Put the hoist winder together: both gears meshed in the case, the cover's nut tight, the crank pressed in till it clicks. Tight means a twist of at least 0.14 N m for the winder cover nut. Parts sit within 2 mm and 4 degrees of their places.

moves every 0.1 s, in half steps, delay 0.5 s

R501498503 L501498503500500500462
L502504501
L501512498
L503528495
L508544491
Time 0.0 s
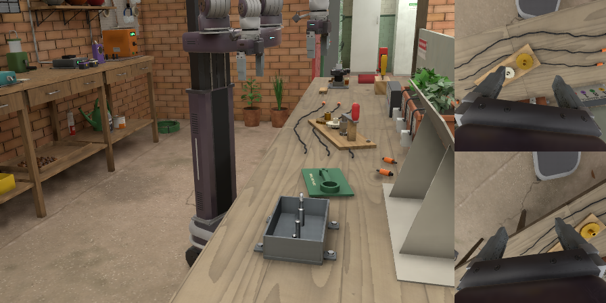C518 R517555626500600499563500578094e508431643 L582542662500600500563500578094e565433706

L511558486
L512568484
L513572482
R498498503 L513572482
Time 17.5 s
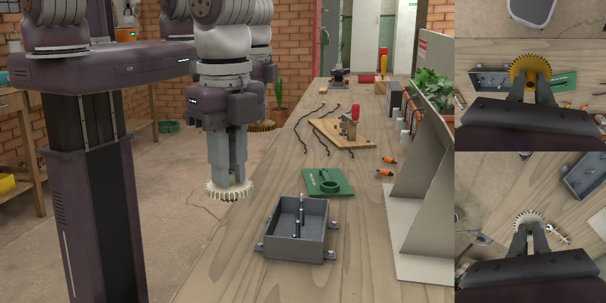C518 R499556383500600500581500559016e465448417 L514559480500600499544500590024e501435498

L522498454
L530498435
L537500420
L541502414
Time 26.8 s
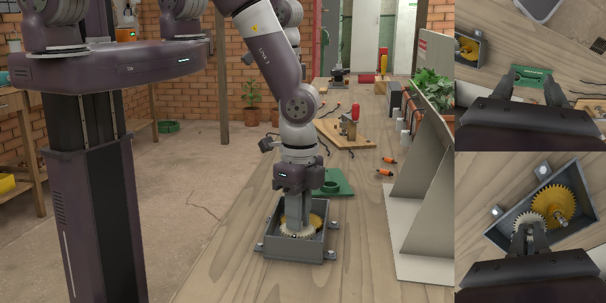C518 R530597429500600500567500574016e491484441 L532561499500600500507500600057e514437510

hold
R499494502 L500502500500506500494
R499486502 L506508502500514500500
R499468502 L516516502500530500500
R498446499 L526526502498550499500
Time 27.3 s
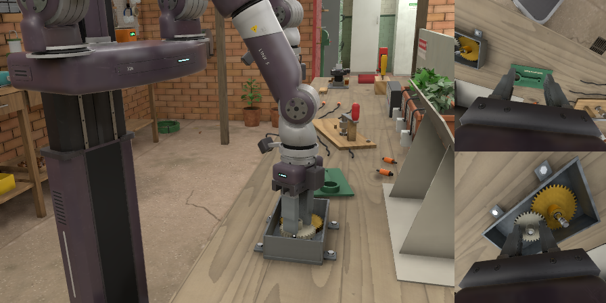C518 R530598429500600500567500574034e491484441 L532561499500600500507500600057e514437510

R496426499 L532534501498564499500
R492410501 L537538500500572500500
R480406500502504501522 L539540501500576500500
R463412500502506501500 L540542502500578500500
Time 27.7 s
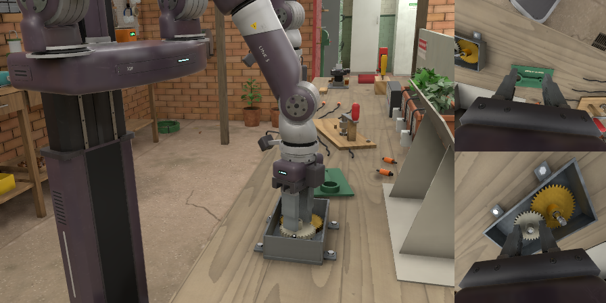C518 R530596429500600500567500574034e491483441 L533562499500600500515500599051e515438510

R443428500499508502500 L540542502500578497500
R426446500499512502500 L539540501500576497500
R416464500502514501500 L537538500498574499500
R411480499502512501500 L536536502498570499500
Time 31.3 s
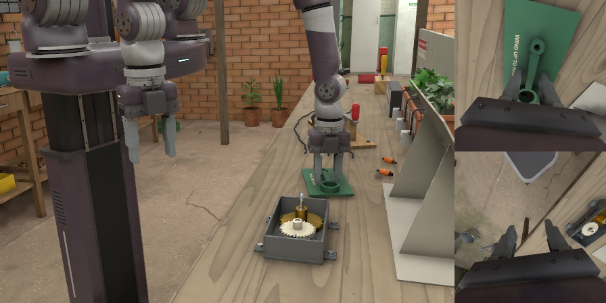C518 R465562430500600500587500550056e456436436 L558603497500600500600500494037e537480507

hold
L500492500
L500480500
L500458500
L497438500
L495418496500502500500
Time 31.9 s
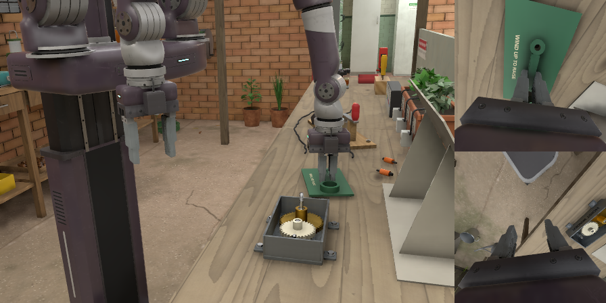C518 R465562430500600500587500550056e456436436 L558603497500600500600500494013e537480507

L493406490
L490402480500504500500
L487404471
L482410460502506501500
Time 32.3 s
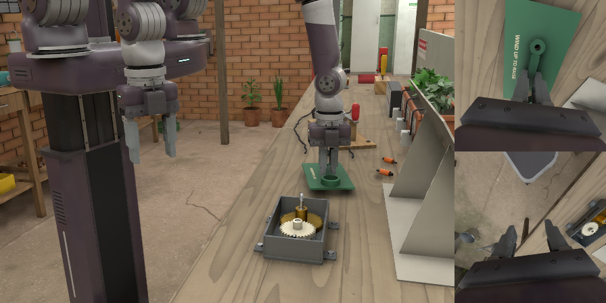C518 R465562430500600500587500550056e456436436 L558597497500600500600500494013e537476508

L478418452502508501500
L472436440499508502500
L468458429499506502500
L463478415500506500500
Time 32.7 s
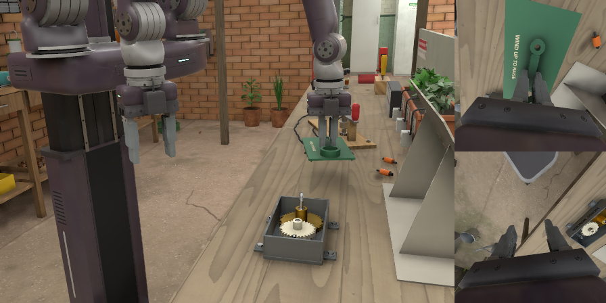C518 R465562430500600500587500550056e456436436 L557577494501600499600499492013e531459508

L460490406500508500500
L457498404500508500500
L457498404500508500500
L457498404497506500500
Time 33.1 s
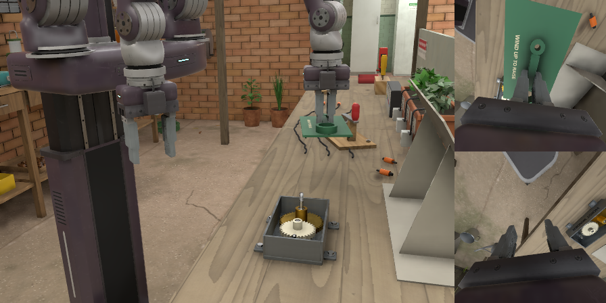C518 R465562430500600500587500550056e456436436 L552562482500600500599500487013e522447505

L457500406497506500500
L461512414500508500500
L465524422500508500500
L472542437497506500500
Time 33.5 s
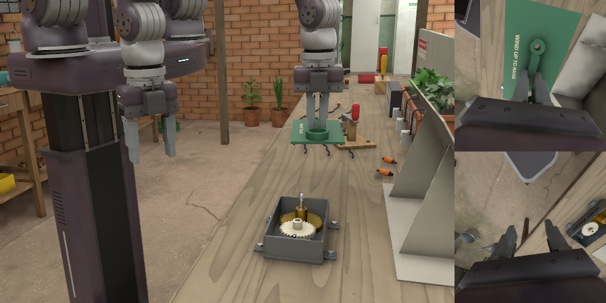C518 R465562430500600500587500550056e456436436 L543561462500600501598500482013e515448494

L477556451497506500500
L481560461
L485556469498504499500
L488542479
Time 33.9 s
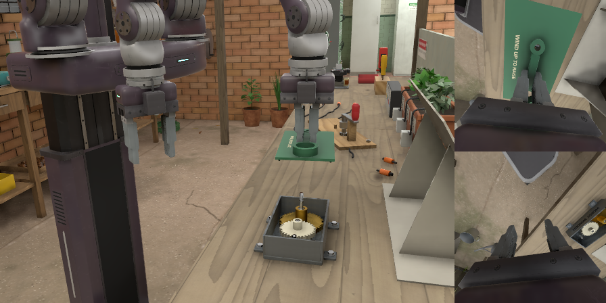C518 R465562430500600500587500550056e456436436 L535563442500600501597500477013e509454484

L492524487500502500500
L496510495
hold
hold
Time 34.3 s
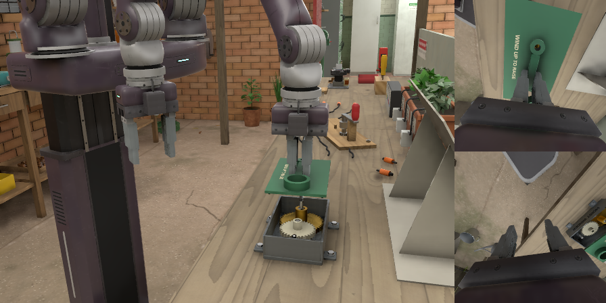C518 R465562429500600500587500550056e456436436 L530575431500600500596500474013e507467476

hold
L499498502
L500500500
L502504501
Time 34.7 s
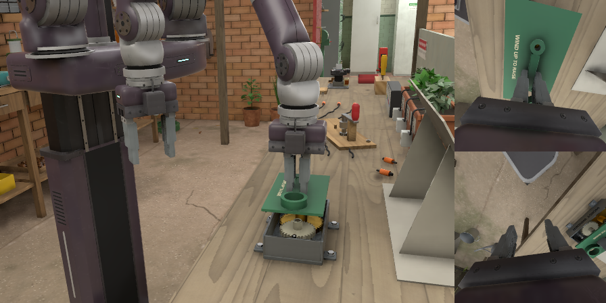C518 R465562429500600500587500550056e456436436 L529580428500600500596500472013e506475473

L502506501
L500506500
L499504502
L499506504
L499506504
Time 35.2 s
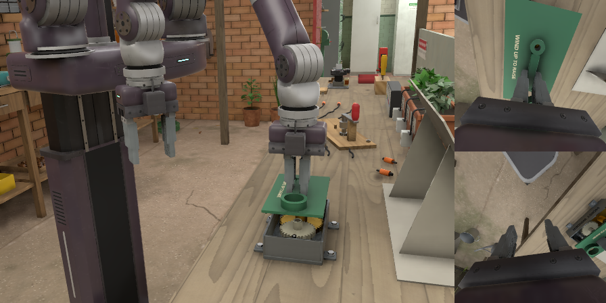C518 R465562429500600500587500550056e456436436 L529581428500600500596500472013e506475473

L499506502
L499506502
L499508502
L499512502
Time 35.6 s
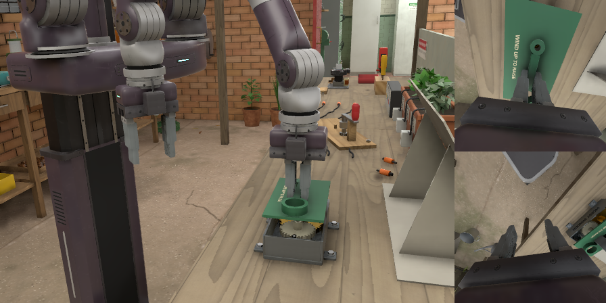C518 R465562429500600500587500550056e456436436 L530583428500600500596500472013e506477472

L500496503500500500500
L499496502497500500500
hold
hold
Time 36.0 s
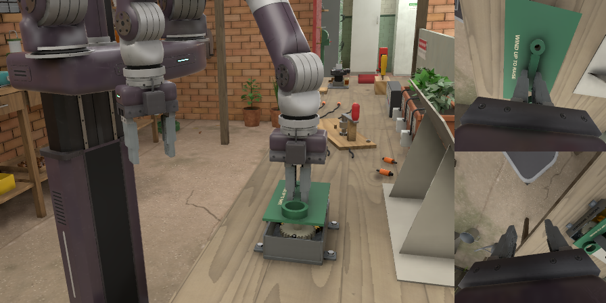C518 R465562430500600500587500550056e456436436 L530584428500600501596500473013e506479472

hold
hold
hold
L500498503497500500500
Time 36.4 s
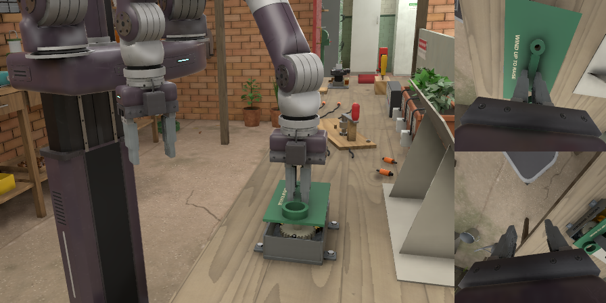C518 R465562429500600500587500550056e456436436 L530584428500600501596500473013e506479472

L499500502
L499502502
L499504502
hold
hold
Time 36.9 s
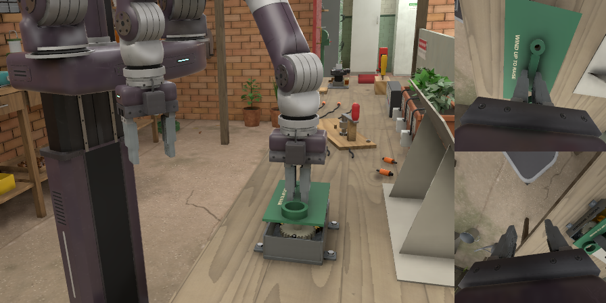C518 R465562429500600500587500550056e456436436 L530584428500600501596500473013e506479472

L498502503
hold
L500502503
hold
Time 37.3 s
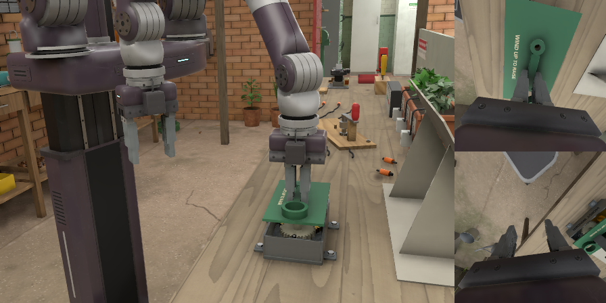C518 R465562430500600500587500550056e456436436 L530584428500600501596500473013e506479472

L500504503
L500504500
L500502500
L497502500
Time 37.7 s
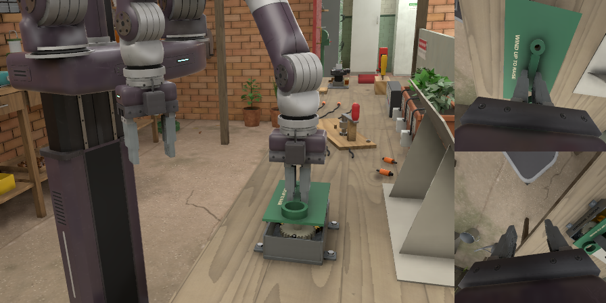C518 R465562429500600500587500550056e456436436 L530584428501600501596500472013e506479472

hold
hold
L499502502497498500500
hold
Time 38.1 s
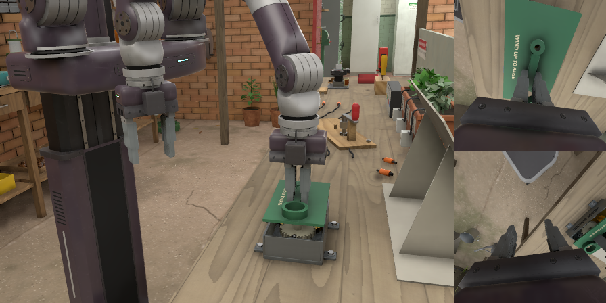C518 R465562429500600500587500550056e456436436 L530584428500600502596500473013e506480472

hold
L496502502
L494504501
L493504502
L495502504
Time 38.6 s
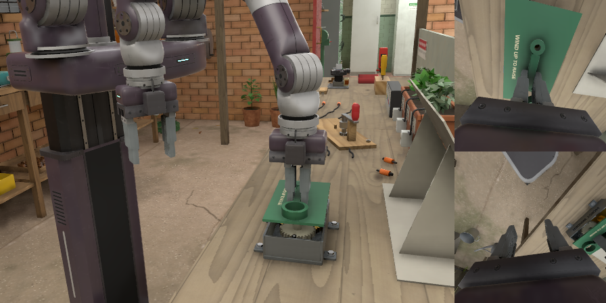C518 R465562429500600500587500550056e456436436 L530584428501600501596500473013e506479472

L496502505
L498504506
L500504507
L501504508
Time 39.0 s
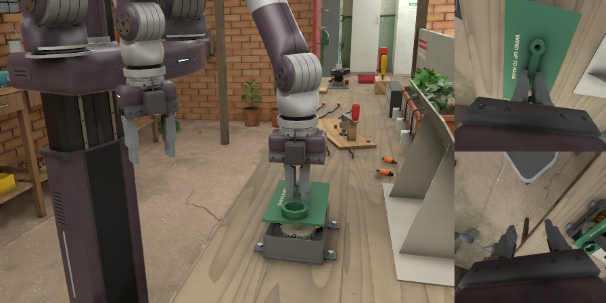C518 R465562430500600500587500550056e456436436 L529584428501600502596499473013e506479472

L502504507
L504504505
L505504504
L503502500
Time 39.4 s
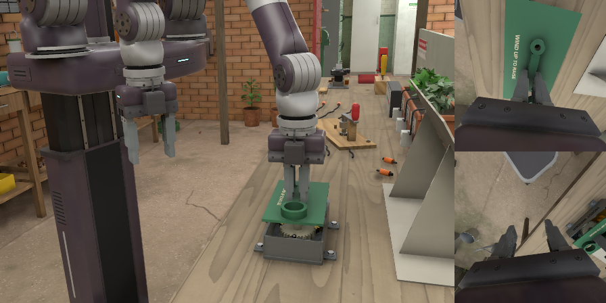C518 R465562429500600500587500550056e456436436 L529584428501600501596499473013e506479472

L498496499
L498498499500500500500
L497500500
L497504500497498500500
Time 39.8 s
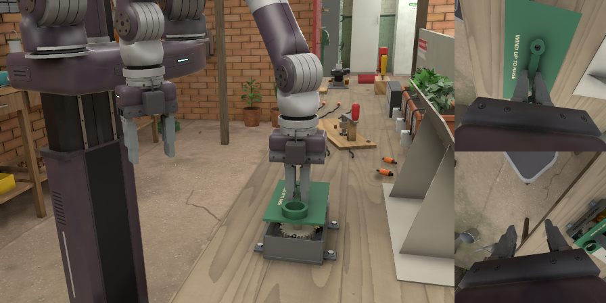C518 R465562429500600500587500550056e456436436 L530585429500600501596500473013e506479472

L499504502497498500500
L499502502500500500500
L499500502
L499500502
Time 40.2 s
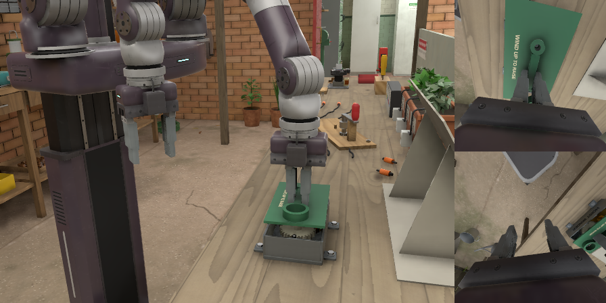C518 R465562430500600500587500550056e456436436 L530586429500600501596500474013e506480472

L499502502
L499504502
L499504502
L499504502
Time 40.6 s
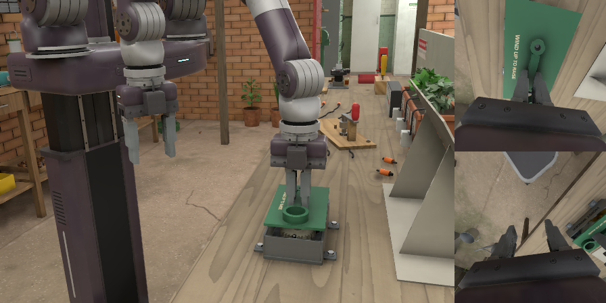C518 R465562429500600500587500550056e456436436 L530587429500600501597500474013e507481472

L499504502
L499504502
L499504502
L499504502
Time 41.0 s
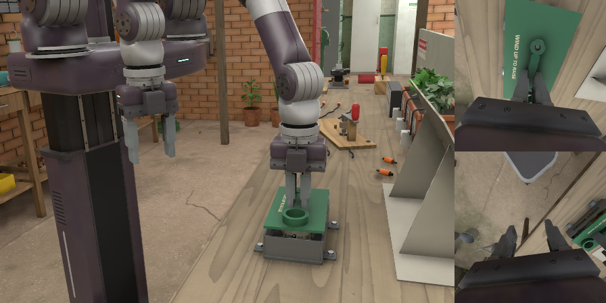C518 R465562430500600500587500550056e456436436 L530588429500600500597500474013e507482472

L499504502
L499504502499498502500
L499504502
L499506502
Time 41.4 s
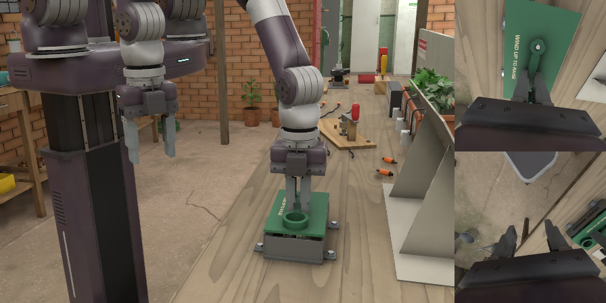C518 R465562430500600500587500550056e456436436 L530590429500600500597500474013e507483472

L500506503500500500500
hold
L500502503500502500500
hold
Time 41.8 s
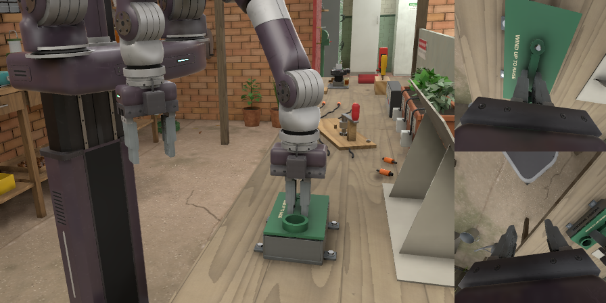C518 R465562430500600500587500550056e456436436 L530591429499600500597501474013e507485472

L499502504
L498504503
L499496502
hold
